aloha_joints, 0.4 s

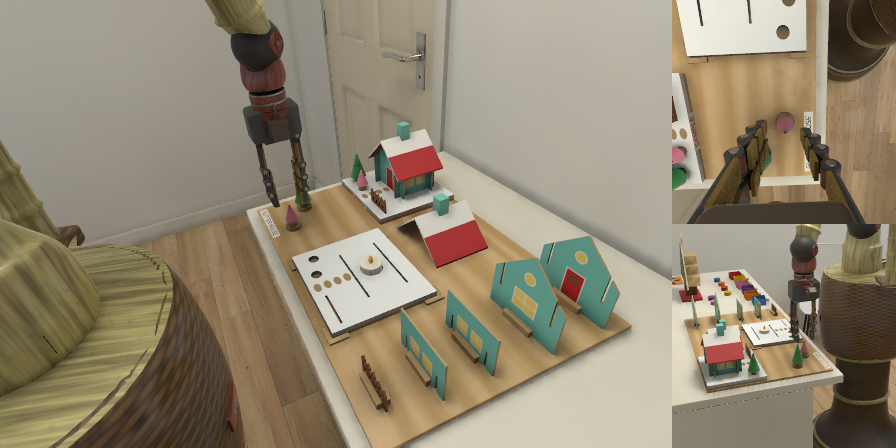R joints -53 13 34 105 0 28 130, 315 382 94, 0 0 -100, -98 -22 0, 43. Torso joints 248. Camera 338 -312 475, 8 82 -57, 98 -17 -11
[-0.928, 0.227, 0.592, 1.836, 0.002, 0.482, 2.273, 0.32, 0.248]

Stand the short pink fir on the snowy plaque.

[-0.931, 0.259, 0.611, 1.823, 0.003, 0.445, 2.274, 0.32, 0.248]
